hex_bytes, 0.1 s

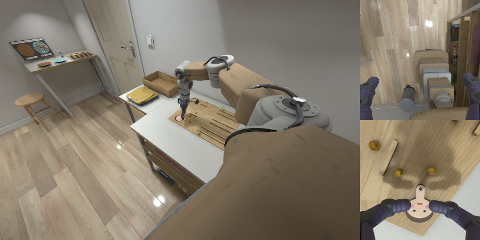R 27 547 581, 0 100 0, -18 0 -98, 25, tips 0 -21 131, 0 20 131. L -372 174 41, 0 100 0, 64 0 77, 126, tips 0 75 146, 0 -74 147. Base. Head -50 45. Camera 584, 0 71 70, 100 0 0

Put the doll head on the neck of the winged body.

7FE806820800800800CE6800800800800800800800800800800800800000800800800800800800800800800800800
